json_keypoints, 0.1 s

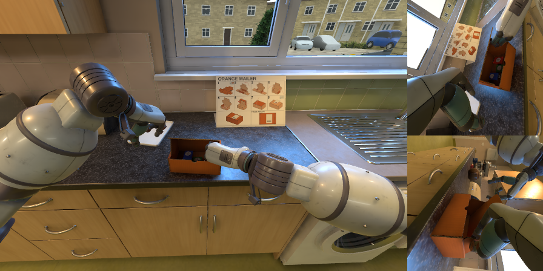R 700 -53 109, 90 -2 -45, 13 97 23, 0, tips 20 41 153, 26 58 153, 8 56 78. L 681 196 176, 28 34 -90, -76 66 2, 38, tips 21 -18 153, 21 -98 155, 8 -54 93. Base. Head 0 34. Camera 228 0 490, 83 0 -56, 0 -100 0
{"right": {"points": [592.8, -51.2, 162.1, 698.9, -62.7, 106.4, 701.5, -43.4, 110.9], "thumb": [20.5, 41.3, 152.7], "index": [26.0, 58.2, 153.1], "middle": [8.5, 55.6, 78.3]}, "left": {"points": [647.7, 154.8, 284.1, 658.8, 215.1, 176.9, 702.7, 177.0, 175.8], "thumb": [21.2, -17.7, 153.2], "index": [21.4, -98.4, 154.5], "middle": [8.2, -54.0, 93.3]}, "base": [0.0, 0.0, 0.000], "head": [-0.001, 0.593]}

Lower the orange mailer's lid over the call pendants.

{"right": {"points": [593.2, -51.6, 161.6, 699.3, -62.8, 105.6, 701.8, -43.5, 110.2], "thumb": [27.2, 54.2, 149.4], "index": [27.9, 47.0, 148.1], "middle": [8.4, 55.6, 78.2]}, "left": {"points": [684.7, 149.0, 299.8, 663.9, 204.5, 191.5, 713.1, 174.7, 182.5], "thumb": [21.2, -17.8, 153.2], "index": [21.5, -97.8, 154.8], "middle": [8.1, -54.2, 93.5]}, "base": [-0.1, 0.0, 0.000], "head": [-0.003, 0.593]}
